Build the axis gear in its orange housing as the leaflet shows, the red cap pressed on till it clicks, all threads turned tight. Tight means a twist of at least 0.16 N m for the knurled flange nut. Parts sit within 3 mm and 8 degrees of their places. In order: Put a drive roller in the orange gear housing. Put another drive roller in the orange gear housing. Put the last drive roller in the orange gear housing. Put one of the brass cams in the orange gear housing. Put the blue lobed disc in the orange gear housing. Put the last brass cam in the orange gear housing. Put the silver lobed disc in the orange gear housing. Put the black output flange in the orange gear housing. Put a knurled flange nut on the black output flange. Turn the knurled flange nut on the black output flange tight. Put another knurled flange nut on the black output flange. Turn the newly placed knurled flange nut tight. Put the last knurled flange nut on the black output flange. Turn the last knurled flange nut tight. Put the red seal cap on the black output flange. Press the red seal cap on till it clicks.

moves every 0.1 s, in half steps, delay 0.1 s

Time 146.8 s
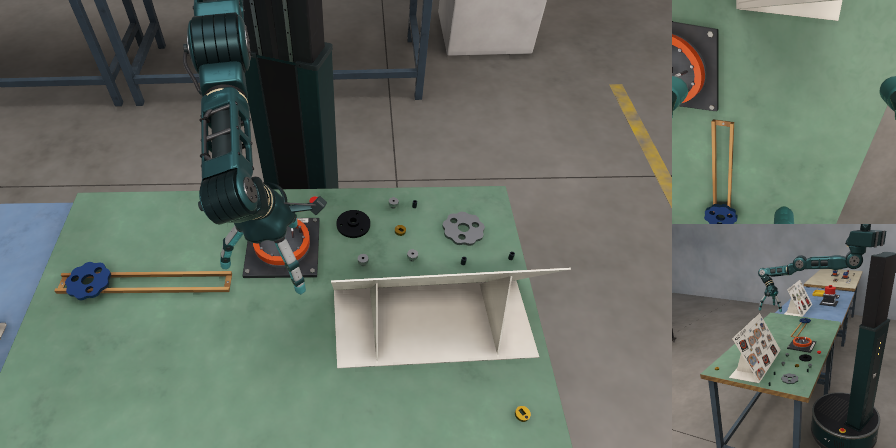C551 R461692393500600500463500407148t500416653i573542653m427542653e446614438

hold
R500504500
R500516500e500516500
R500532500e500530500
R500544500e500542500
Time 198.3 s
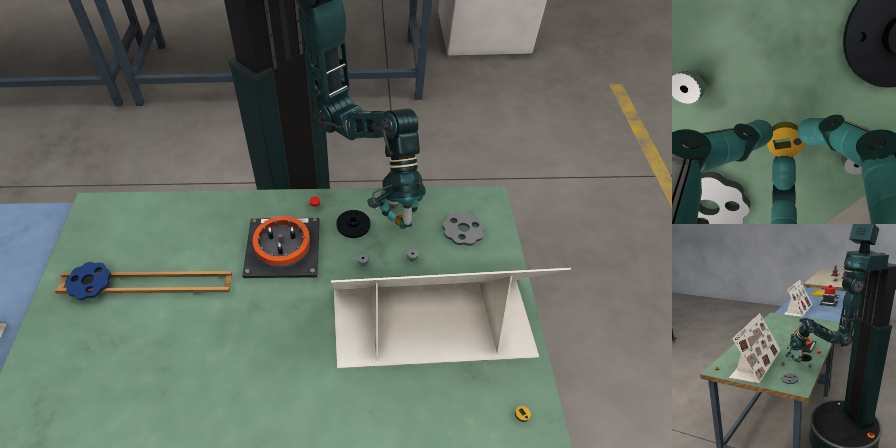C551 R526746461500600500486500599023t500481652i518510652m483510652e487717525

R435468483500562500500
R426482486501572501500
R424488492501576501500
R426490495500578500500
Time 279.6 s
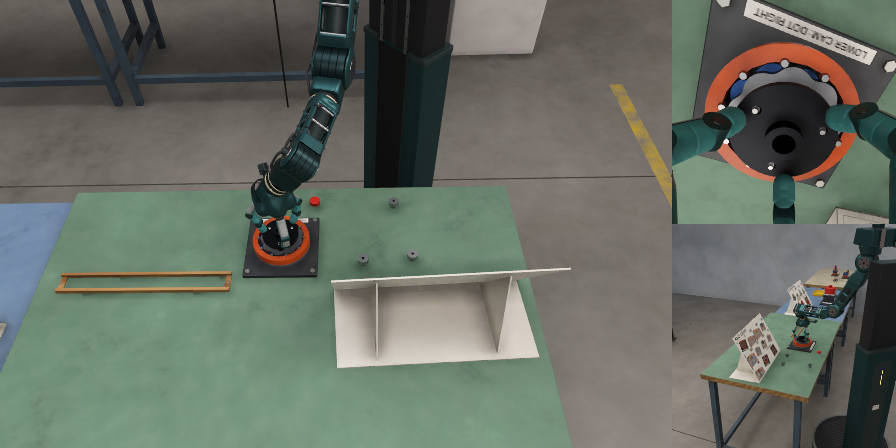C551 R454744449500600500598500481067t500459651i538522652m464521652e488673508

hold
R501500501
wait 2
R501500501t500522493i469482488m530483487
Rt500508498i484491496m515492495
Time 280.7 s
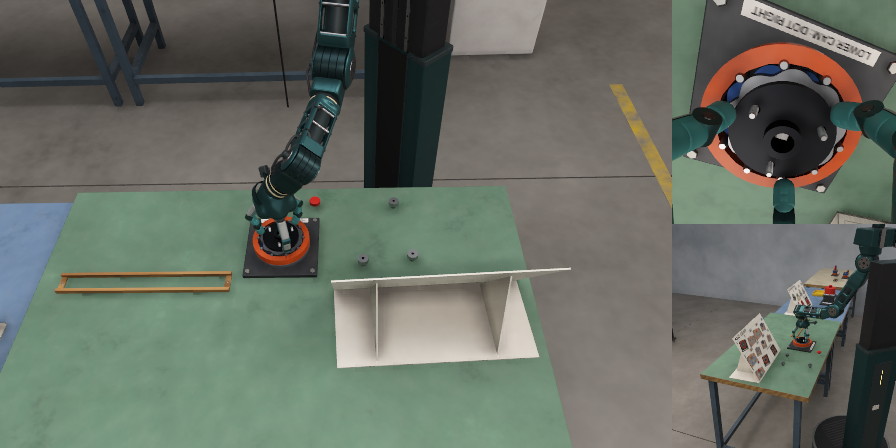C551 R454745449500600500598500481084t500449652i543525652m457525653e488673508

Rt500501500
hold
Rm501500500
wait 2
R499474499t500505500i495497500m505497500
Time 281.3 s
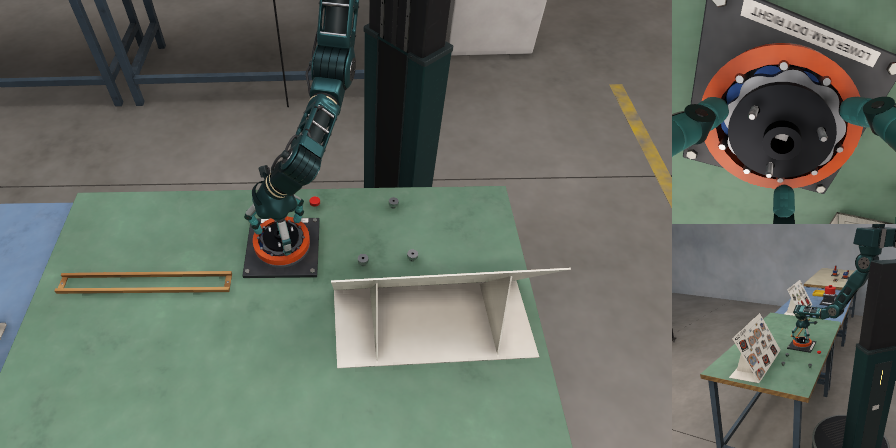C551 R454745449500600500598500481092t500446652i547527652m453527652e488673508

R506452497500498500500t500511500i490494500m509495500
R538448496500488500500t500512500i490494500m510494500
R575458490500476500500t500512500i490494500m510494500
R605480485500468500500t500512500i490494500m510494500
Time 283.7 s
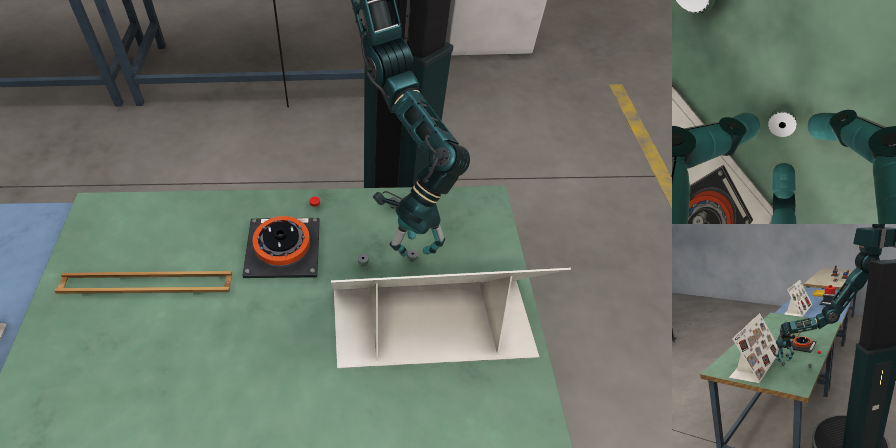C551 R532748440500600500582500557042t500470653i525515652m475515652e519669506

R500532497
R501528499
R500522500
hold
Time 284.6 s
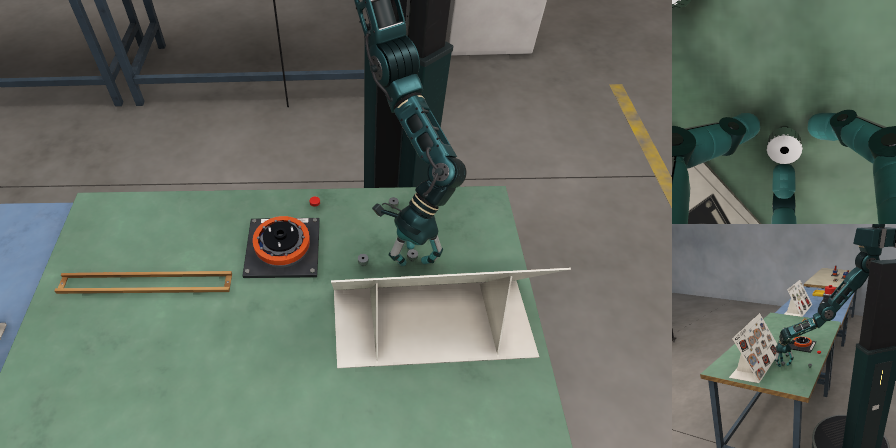C551 R532756439500600500582500557042t500470653i525515652m475515652e521666500

Rt500505500
Rt500505500i496498500m504498500
Rt500505500i496498500m504498500
Rt500505500m504498500
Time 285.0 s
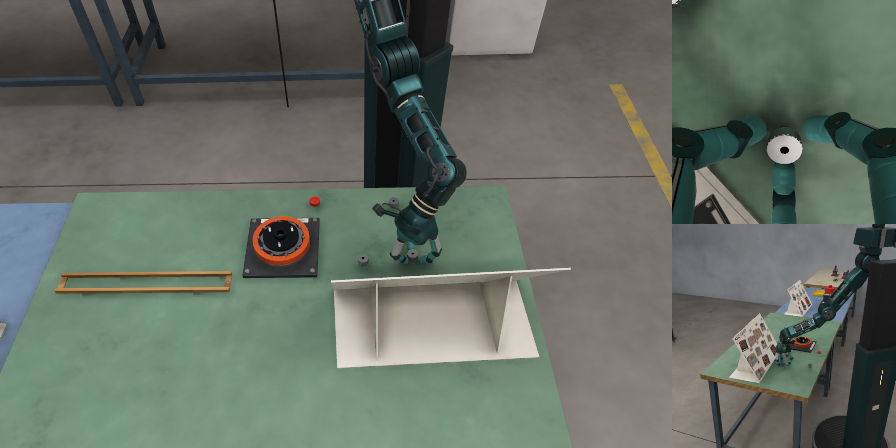C551 R532756439500600500582500557032t500476653i521512652m479512652e521666500

Rt500505500i496498500m504498500
Rt500505500i496498500m504498500
Rt500505500m504498500
Rt500501500i499499500m504498500
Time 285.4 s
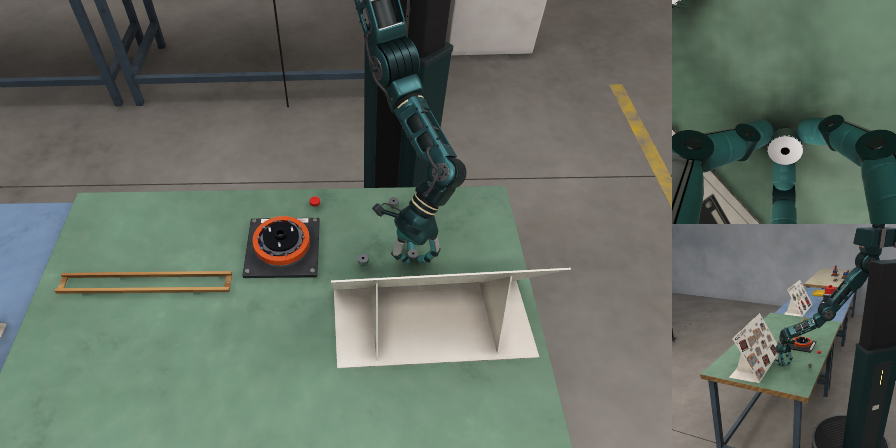C551 R532756439500600500582500557022t500482653i518510653m483510652e521666500

Rt500502499i498499499m501499499
Rt500505497i494496497m505497497
Rt500507496i492495496m507496496
Rt500507497
Rt500506498i493496497
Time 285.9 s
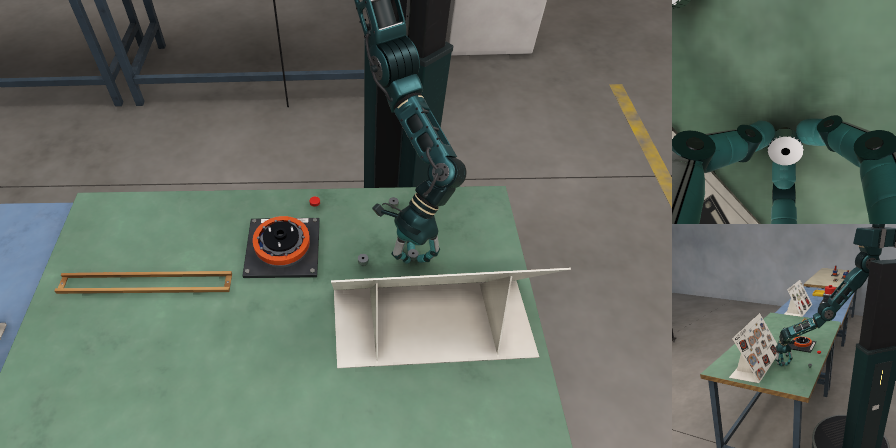C551 R532757439500600500582500557020t500483652i517510652m484509652e521666500

hold
hold
R500480500
R500458500
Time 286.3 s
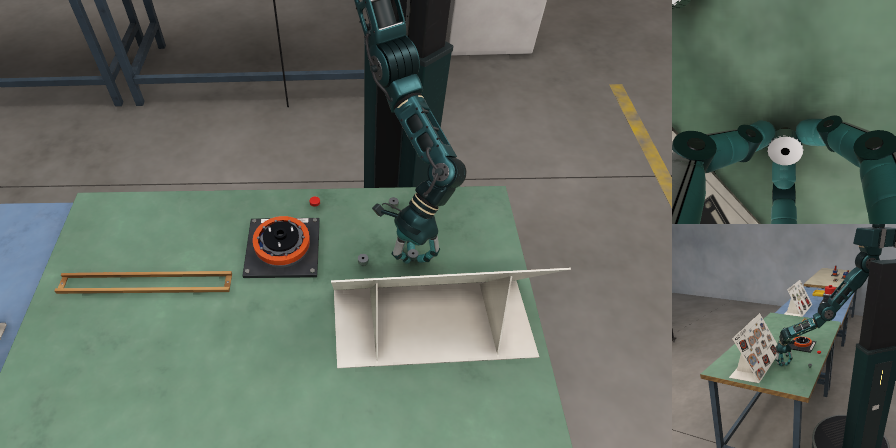C551 R532756439500600500582500557020t500483653i517510652m484509652e521666500

R499444501
R492438503500502500500t500507497i492495497m507496497
R460444506500512500500i491495496m508495496
R425456510500522500500t500508496i490494495m510495495
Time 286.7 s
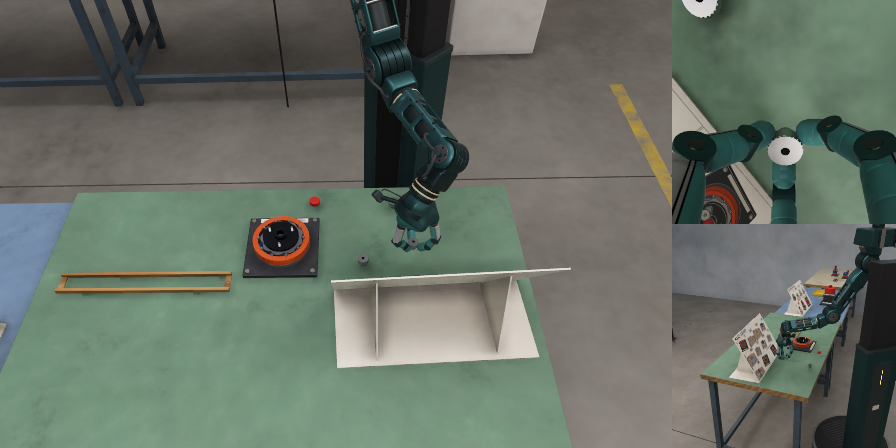C551 R531744440500600500583500555020t500483653i517510652m484509652e518670507

R395472515500528500500
R378484517501532501500
R373490520501536501500
R376490520500536500500
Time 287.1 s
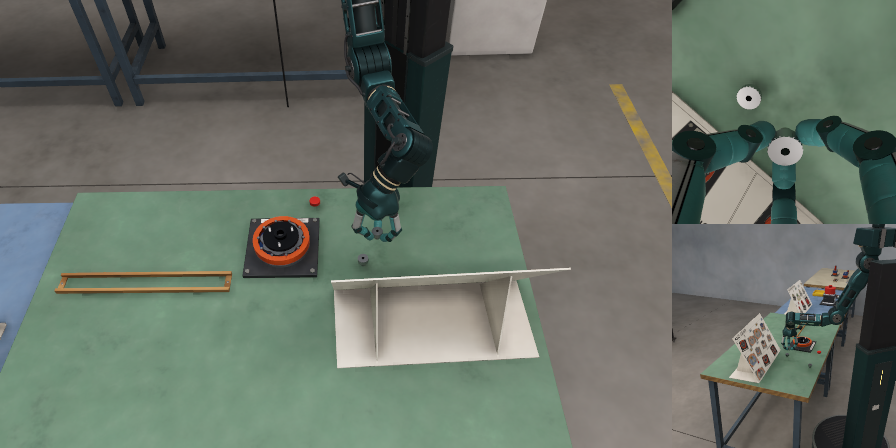C551 R507738443500600500593500536019t500483652i517510652m484509652e508675512

R378490520500536500500
R378492523501536501500
R378490520501536501500
R381490520501536501500
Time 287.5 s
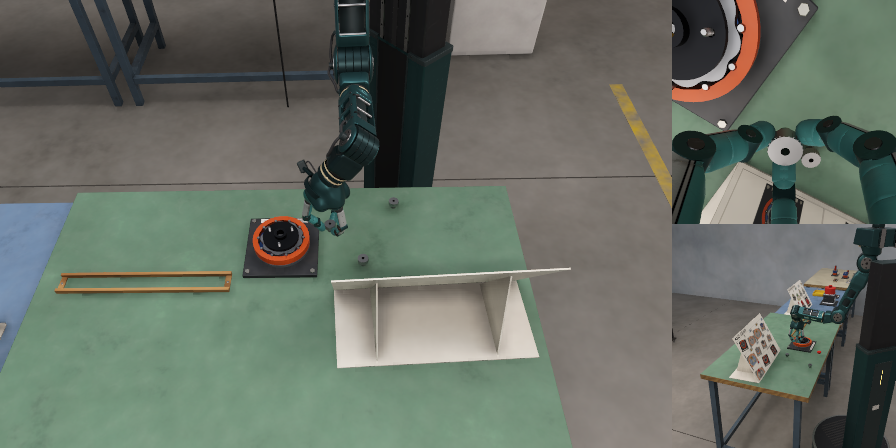C551 R481736448501600500600499509019t500483652i517510652m484509652e499676515

R384490520500536503500
R387492520500534503500
R402500519500530503500
R424510514501524501500
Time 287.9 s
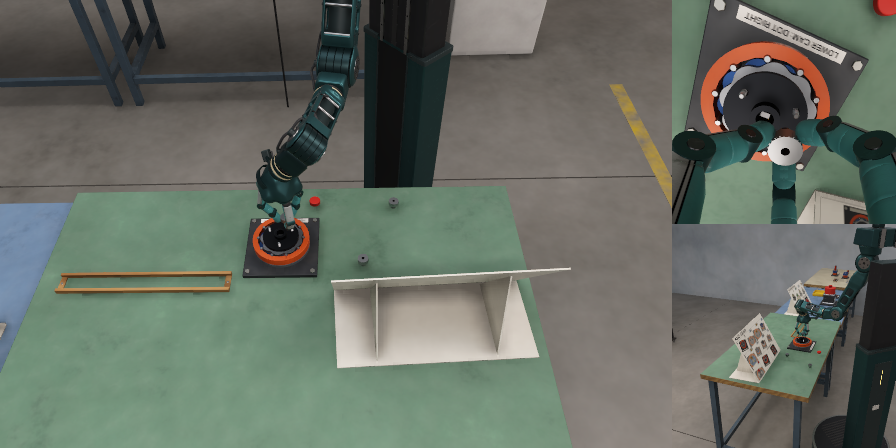C551 R455734452501600500598499483019t500483652i517510652m484509652e491675513

R455522509501514501500
R482526501499506501500
R497516500
R500504500t500507497i492495496m507496497
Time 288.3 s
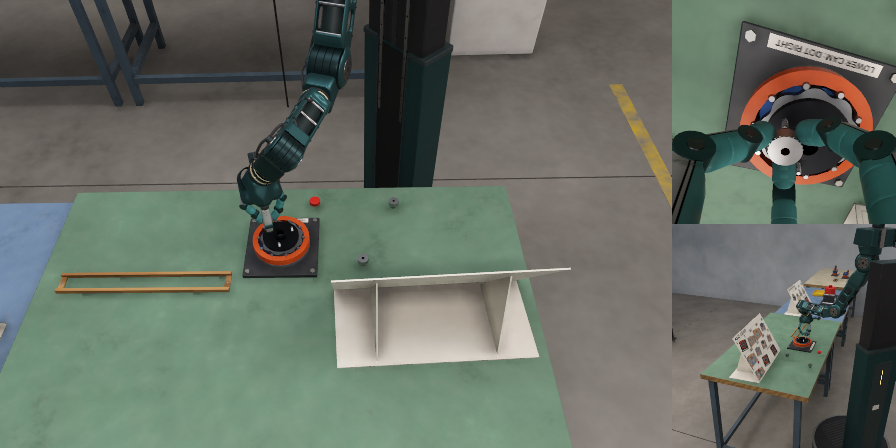C551 R447739453500600500596500473019t500483652i517510652m484509652e486674510

Rt500506498i494496497m506497498
hold
Rm506496497
R501506501
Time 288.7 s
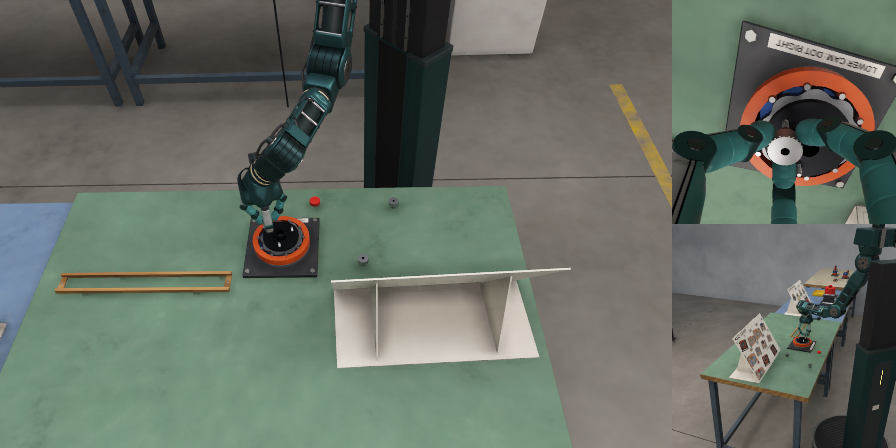C551 R447739453500600500596500474020t500483653i517510652m484509652e486674511

R503510503
R500510503
R500510500
R500510500
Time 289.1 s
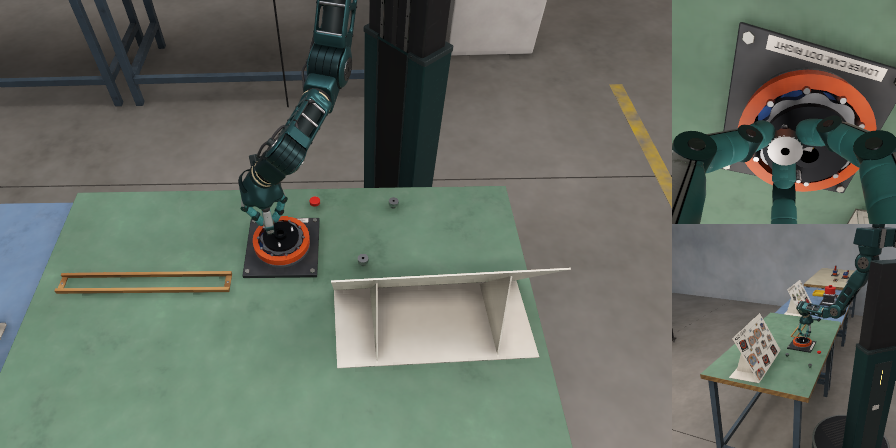C551 R447741454500600500596500474020t500483653i517510652m484509652e486674511

R500510500
R500508500
hold
hold
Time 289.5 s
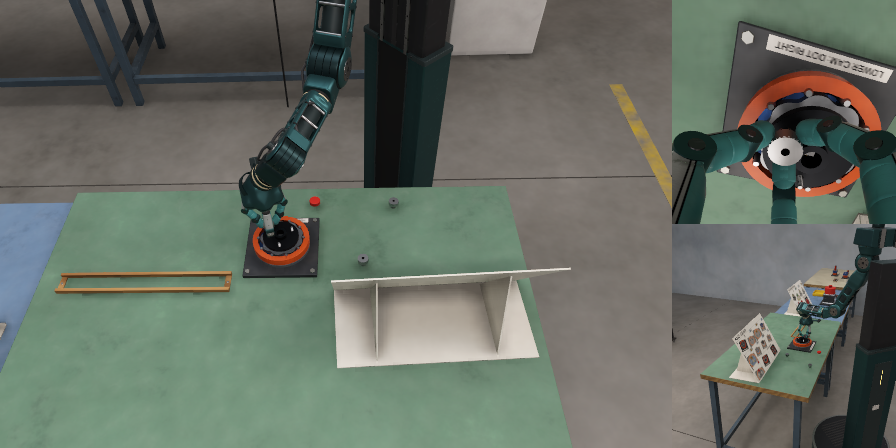C551 R447743453500600500596500474020t500483653i517510652m484509652e486673510

R501502501500516500500t500508496i492495496m508495496
R501502501501532499500i491494496m509494496
R501502501501548499500
R501502501500560500500
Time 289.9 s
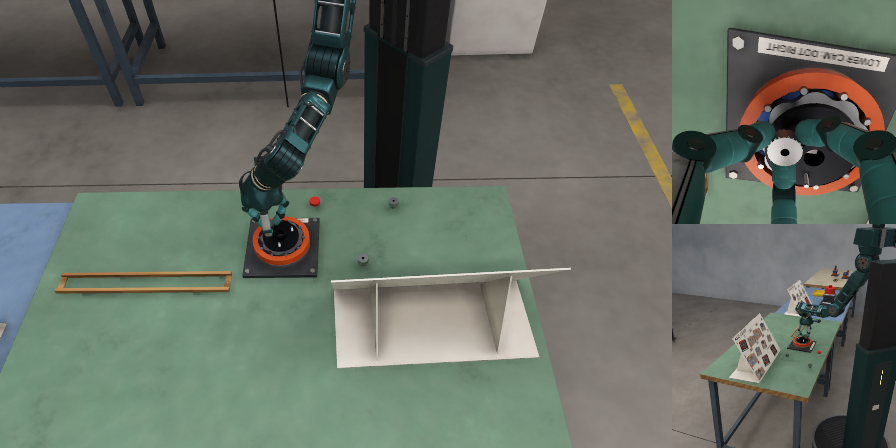C551 R447743454500600500593500463019t500483652i516509652m484509652e485672508

R501500501500554500500
R501500501501540499500
R500500500501522499500
hold
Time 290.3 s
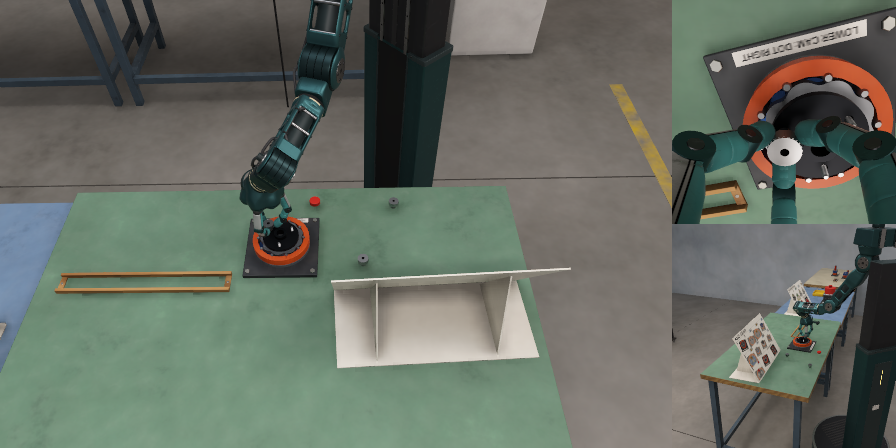C551 R447743454500600500571500429019t500483652i516509652m484509652e482668502

hold
R501502501t500506498i493496497m507496497
Rt500502499i498499499m502498499
Rt500499500i501500500m499500500
Rt500499500i501501500m499501500
Rt500498500i502501500m499501500
R500500500t500498500i502501500m498501500
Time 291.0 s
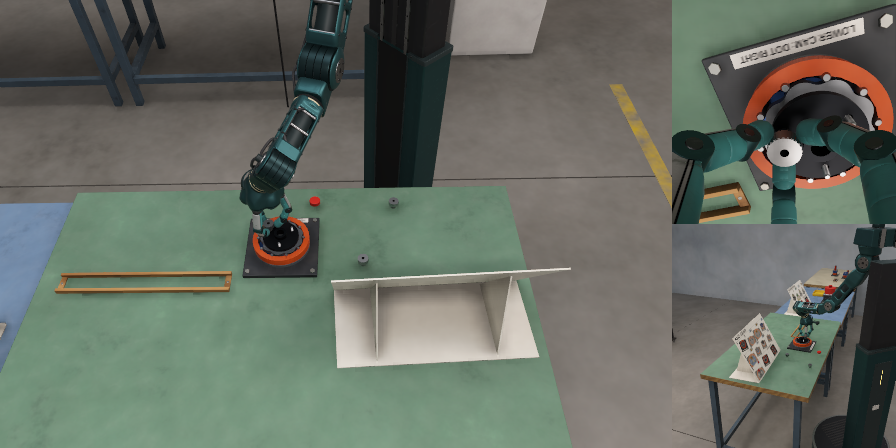C551 R447743454500600500570500429022t500482653i517510652m482510652e482668501

Rt500496500i503502500m497502500
Ri502501500
Rt500496500m499501500
hold
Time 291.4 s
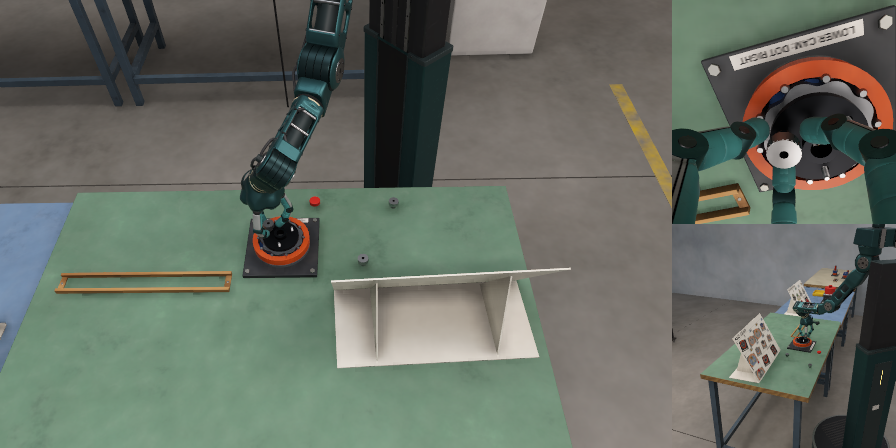C551 R447743454500600500570500429030t500478653i520512652m479512652e482668501

hold
Ri501500500
hold
hold
R500496497
R500492497
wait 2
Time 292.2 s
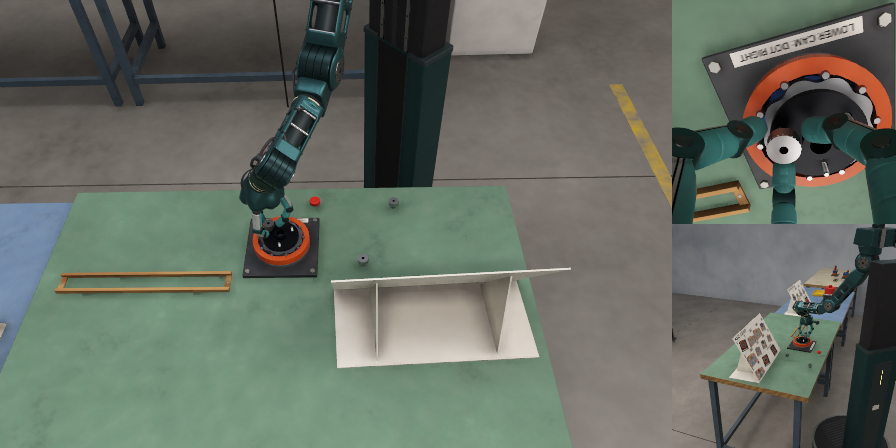C551 R447742453500600500570500429031t500476653i521512652m479512652e482667501

hold
R500500500500502500500t500505500i496498500m504498500
R500500500500504500500
R500500500500506500500t500505500m504497500
R500500500500510500500t500505500i496498500m505497500
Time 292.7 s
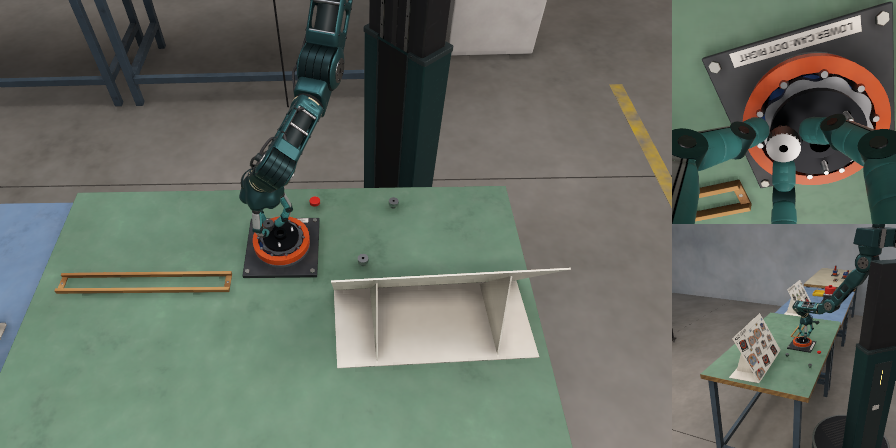C551 R447742453500600500569500428025t500479653i518511652m482511653e482667500

R500500500500518500500t500505500i496498500
R500500500500528500500t500500499m500500499
R500500500500546500500t500505497i495497497m506496496
R500502500500566500500t500510495i489494494m513493493
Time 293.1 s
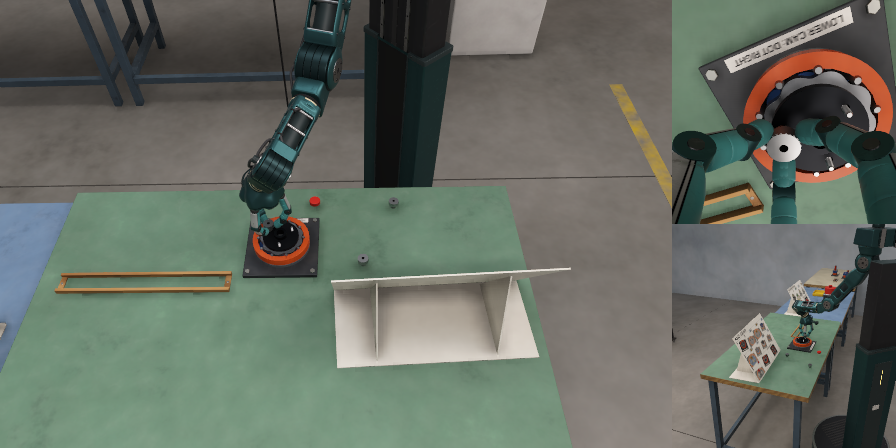C551 R447742453500600500559500419021t500481654i516509653m484510653e480666498

R500500500500590500500t500515493i485491491m518490490
R500498500500608500500m517490491
R500498500500616497500
R500498500500616497500
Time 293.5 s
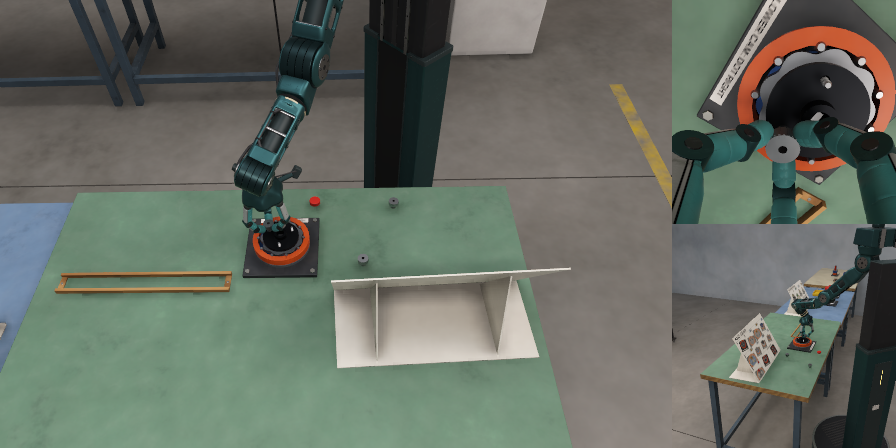C551 R447742453499600500499500400018t500482652i515508652m485509652e473657490

R500498500500618500500
R500498500500618500500
R500498500499618499500
R500498500499616499500
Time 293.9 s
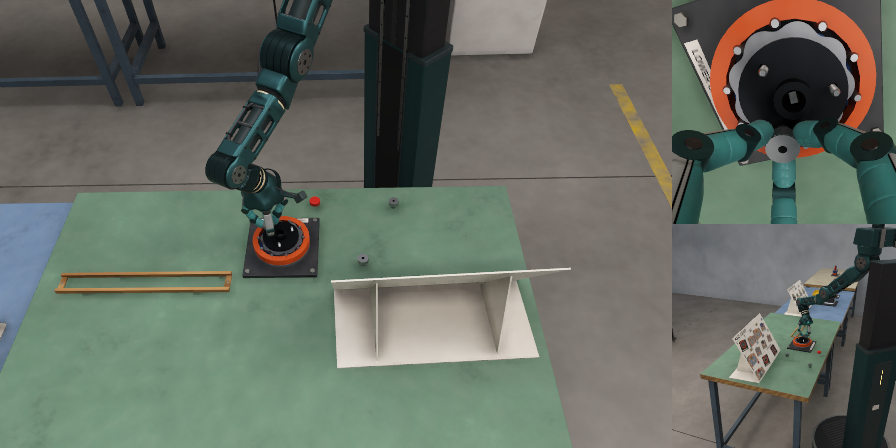C551 R447742453499600500422500438018t500482652i515508652m485509652e465655492

R500498500499616499500
R501498501499618499500
R501498501499618501500
R501500501499616501500
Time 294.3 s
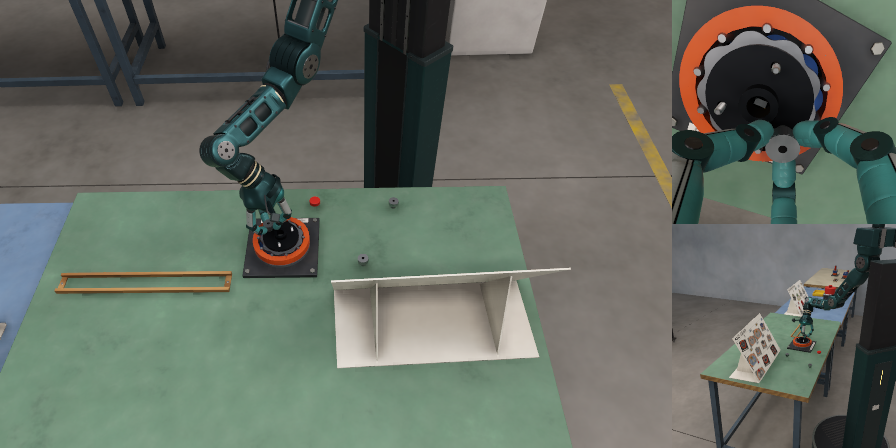C551 R447742453500600501402500521018t500482652i515508652m485509652e469667507

R501500501499616501500m515490491
R501498501500618500500m515490491
R500498500500616500500m515490491
R501498499499610501500m515490491
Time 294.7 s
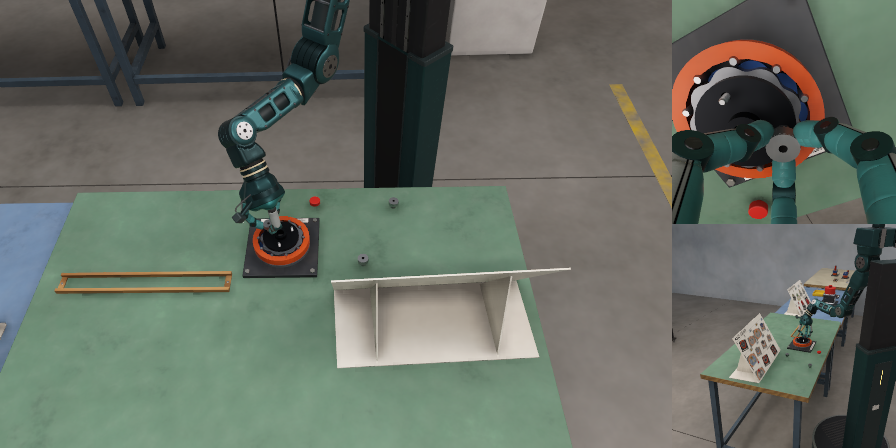C551 R447742454500600501454499589018t500482652i515508652m485509652e479676520

R501498499497594503500m515489491
R501498499499572501500m515489491
R501498499499542501500m515489491
Rm515489491
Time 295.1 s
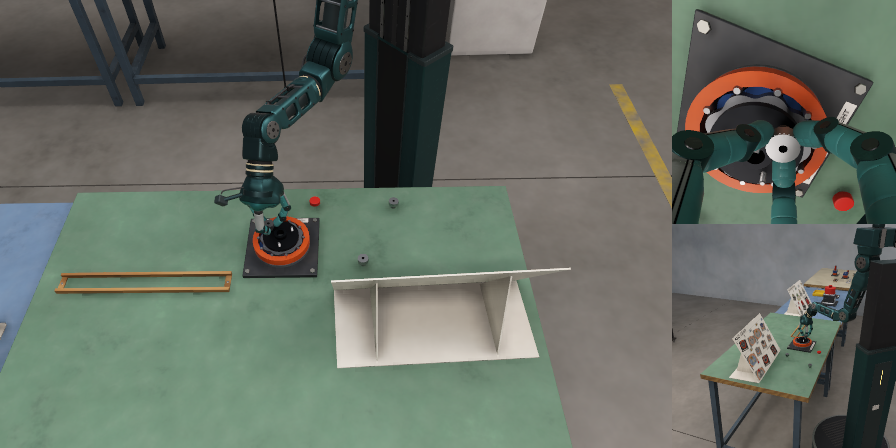C551 R447742454501600500522500598018t500482652i515509652m485509652e486679526

R500498497501502501500m515489491
Rm515489491
Rm515489491
Rt500511495i489493494m512491493
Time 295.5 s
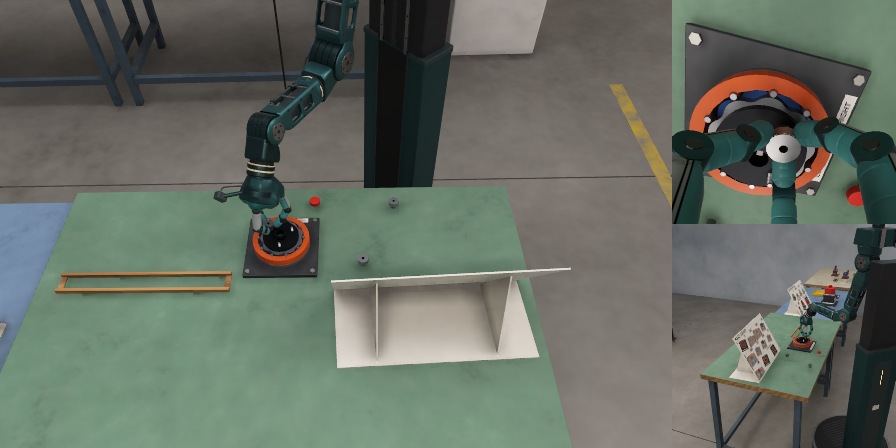C551 R447742454500600499529500596018t500482652i515509652m485509652e487679527

R500498497501492501500t500504498i496497498m505496498
R500498500501482501500t500499500i501500500m499500500
R500498500500458500500
R500500500503430500500t500498500i501501500m498501500
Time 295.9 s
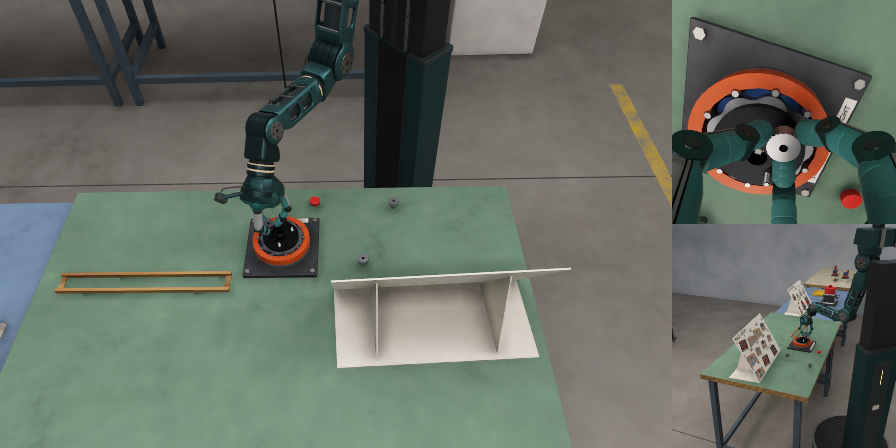C551 R447742454500600500519501598021t500481652i516510652m484509653e486679527

R500500500503406500500t500498500i501501500m498501500
R500502500501392499500t500496500i503502500m496502500
R497500500499386499500i503501499
R497500500500384500500
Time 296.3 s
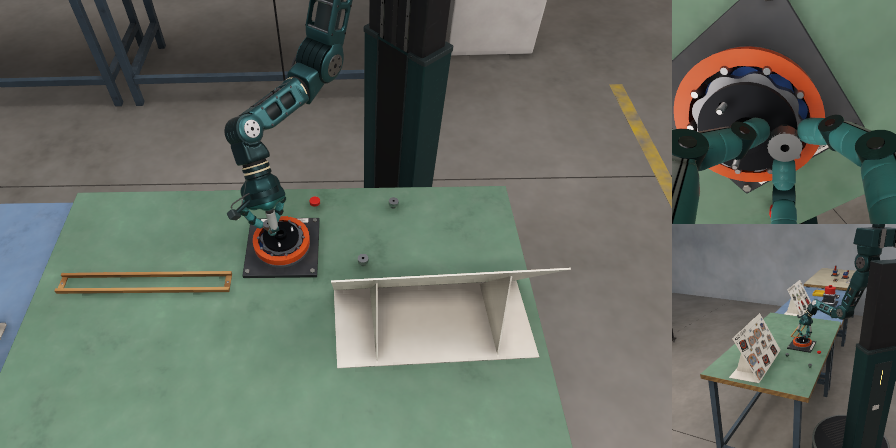C551 R447742453500600500450500587027t500478653i519511652m481511652e480677522

R500500500501382499500
R500500500501384499500i501500501
R500500500501384499500
R500500500503384500500
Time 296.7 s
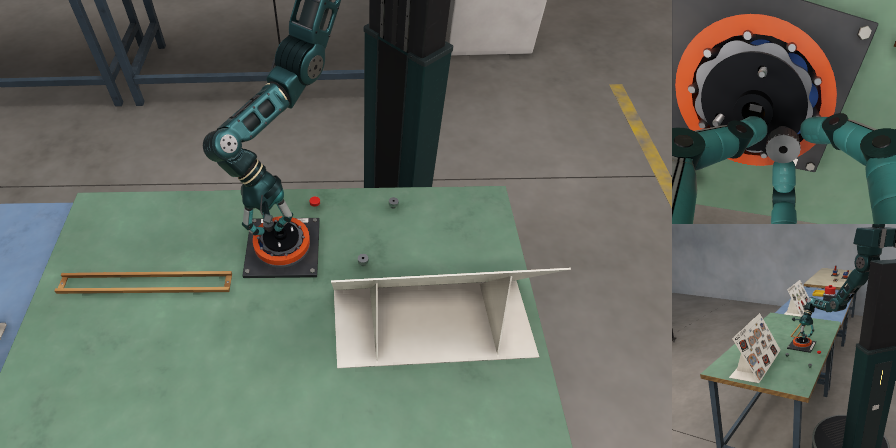C551 R447742453500600499402500518030t500476652i520512652m480512652e470669509

R501500501503384500500
R501500501503384500500t500499500
R500498500501384501500
R500498500500382500500
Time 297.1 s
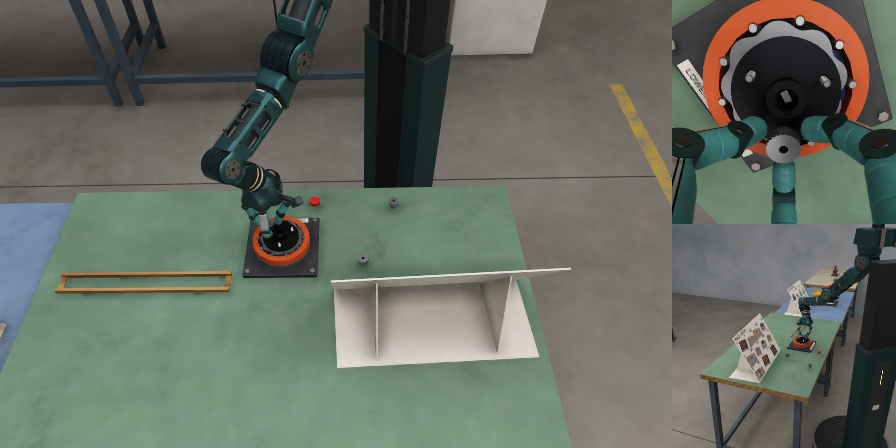C551 R447742453500600500423500436031t500476652i521512653m480512652e465656494

R503498500500382500500
R504498501501382501500
R510502507504384501500
R506500503500384503500
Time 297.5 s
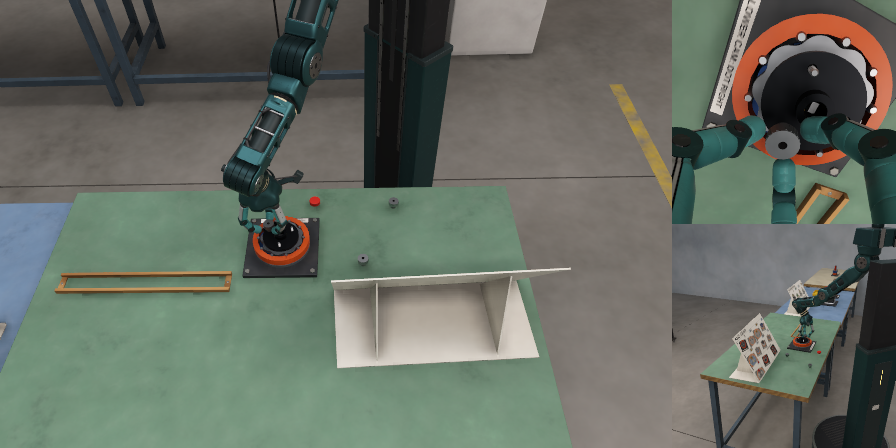C551 R447742453501600500500500400031t500475653i520512653m480512652e471655490

R504500501499382501500
R500502500499382501500
R497502500500384503500
R497500500499384501500
